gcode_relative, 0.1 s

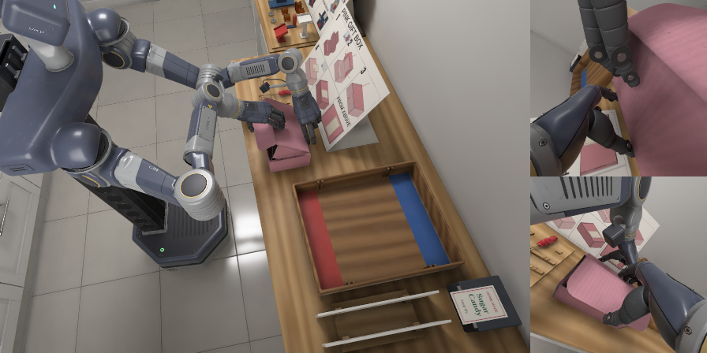R 513 -26 984, 20 0 -98, 98 7 20, 82, tips 15 1 125, 21 98 126, 4 97 125, -12 98 122, -28 97 106. L 652 -15 921, 18 2 -98, -15 99 -1, 96, tips 16 12 123, 23 -97 126, 6 -107 125, -10 -40 66, -21 -39 59. Base. Camera 493 -647 1798, 0 47 -88, 99 -10 -5

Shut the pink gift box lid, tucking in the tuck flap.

T1 G91 G1 X2.6 Y-0.1 Z-2.0 A0.5 B-3.1 C-0.3 S62.8
T2 M100 (thumb) -1.2 0.0 0.0
T2 M100 (index) 0.0 -0.7 -1.0
